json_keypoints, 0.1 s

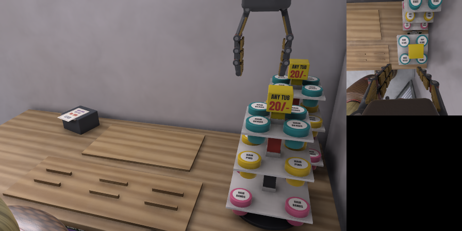R 526 -369 427, 1 -1 -100, 16 -99 1, 76. Base. Camera -122 -487 618, 80 42 -43, 45 -89 -4
{"arm": {"points": [525.4, -368.4, 547.0, 518.7, -321.6, 426.6, 534.0, -416.7, 427.4]}, "base": [0.0, 0.0, 0.000]}

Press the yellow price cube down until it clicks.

{"arm": {"points": [487.0, -341.3, 547.3, 477.0, -276.4, 426.9, 498.0, -407.4, 427.6]}}
